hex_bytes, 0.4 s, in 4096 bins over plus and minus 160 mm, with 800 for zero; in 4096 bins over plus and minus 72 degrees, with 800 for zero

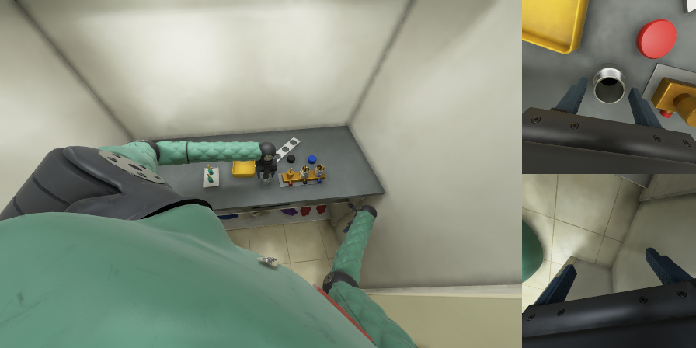R 571 1101 352, 0 100 0, 78 0 62, 110. L 25 817 542, 0 100 0, 99 0 12, 66. Base. Head 34 55. Camera 1678, 0 83 56, 100 0 0

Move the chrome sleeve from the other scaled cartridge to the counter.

8017FD7FC8008008000007F9A7752680080080066E800800800800800
